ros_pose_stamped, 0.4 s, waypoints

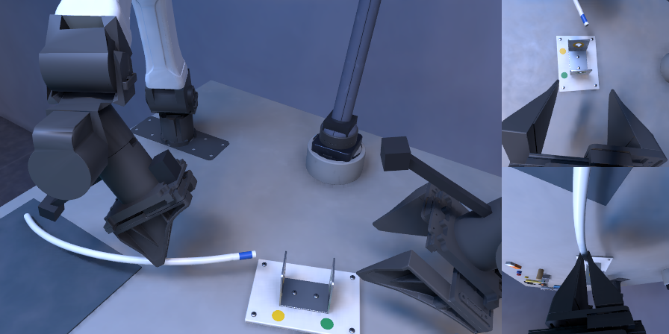R 356 -104 60, -10 52 -85, -88 -44 -17, 7. L 260 137 117, 3 -58 -81, -100 -9 3, 75. Camera 616 181 490, -68 -39 -62, -50 87 0
right_pose: {position: {x: 0.3556, y: -0.1040, z: 0.0598}, orientation: {x: -0.830, y: 0.486, z: 0.179, w: 0.206}}
right_gripper: {position: 0.0074}
left_pose: {position: {x: 0.2596, y: 0.1367, z: 0.1173}, orientation: {x: 0.706, y: -0.639, z: 0.217, w: 0.215}}
left_gripper: {position: 0.0750}

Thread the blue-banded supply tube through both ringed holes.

right_pose: {position: {x: 0.3570, y: -0.0990, z: 0.0485}, orientation: {x: -0.860, y: 0.427, z: 0.186, w: 0.207}}
right_gripper: {position: 0.0000}
left_pose: {position: {x: 0.2602, y: 0.1373, z: 0.1183}, orientation: {x: 0.707, y: -0.638, z: 0.217, w: 0.215}}
